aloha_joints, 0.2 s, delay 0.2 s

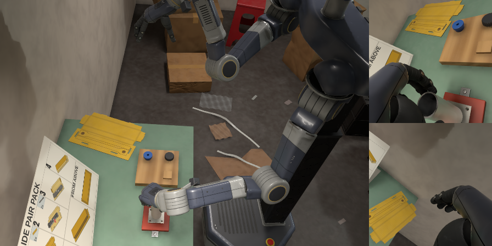R joints -34 75 27 91 -41 -116 -17, 541 -115 519, 0 0 -100, 100 0 0, 96, tips 15 -12 123, 21 106 124, 4 106 125, -13 107 122, -28 104 102. L joints 43 35 -35 61 54 -77 -68, 538 288 121, -2 -3 -100, -62 78 -1, 40, tips 14 -19 124, 23 -74 125, 7 -73 125, -10 -42 56, -22 -41 51. Torso joints 739. Base. Camera 546 842 1173, -9 -66 -75, -100 6 7
[0.756, 0.609, -0.604, 1.069, 0.945, -1.347, -1.192, 0.42, 0.014, -0.019, 0.124, 0.023, -0.074, 0.125, 0.007, -0.073, 0.125, -0.010, -0.042, 0.056, -0.022, -0.041, 0.051, -0.594, 1.305, 0.474, 1.594, -0.716, -2.016, -0.294, 1.00, 0.015, -0.012, 0.123, 0.021, 0.106, 0.124, 0.004, 0.106, 0.125, -0.013, 0.107, 0.122, -0.028, 0.104, 0.102, 0.739, 0.000, 0.000, 0.000]

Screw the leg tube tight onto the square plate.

[0.734, 0.324, -0.560, 1.429, 0.383, -1.082, -0.321, 0.45, 0.014, -0.018, 0.124, 0.024, -0.075, 0.125, 0.006, -0.075, 0.125, -0.010, -0.041, 0.063, -0.021, -0.040, 0.058, -0.594, 1.304, 0.475, 1.592, -0.715, -2.013, -0.292, 1.00, 0.015, -0.012, 0.123, 0.021, 0.106, 0.124, 0.004, 0.106, 0.125, -0.013, 0.107, 0.122, -0.028, 0.104, 0.102, 0.739, 0.000, 0.000, 0.000]
